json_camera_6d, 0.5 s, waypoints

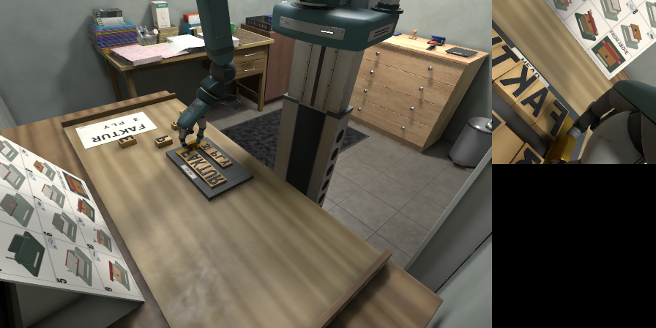R -169 -67 853, -12 73 67, -78 35 -52, 16, tips 15 25 124, 16 69 126, 7 44 64. Camera 534, 4 -79 -62
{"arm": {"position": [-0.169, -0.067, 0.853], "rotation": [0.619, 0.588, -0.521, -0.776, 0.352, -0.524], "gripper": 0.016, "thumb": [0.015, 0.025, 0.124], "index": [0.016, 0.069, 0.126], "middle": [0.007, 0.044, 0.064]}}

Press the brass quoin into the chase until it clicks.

{"arm": {"position": [-0.168, -0.073, 0.850], "rotation": [0.620, 0.587, -0.521, -0.775, 0.353, -0.524], "gripper": 0.031, "thumb": [0.015, 0.015, 0.125], "index": [0.016, 0.078, 0.126], "middle": [0.007, 0.044, 0.068]}}
